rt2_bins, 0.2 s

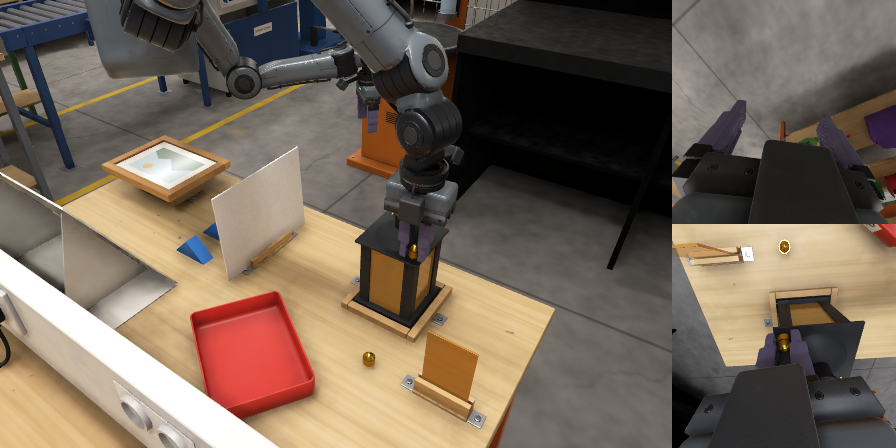R 378 -605 175, 0 0 -100, -73 68 0, 19. L 556 213 3, 0 0 -100, 0 -100 0, 94. Base. Camera 106 -1183 684, 20 78 -59, 97 -25 -1

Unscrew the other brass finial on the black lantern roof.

0 129 128 127 128 128 172 163 128 128 128 128 128 128 0 128 128 128
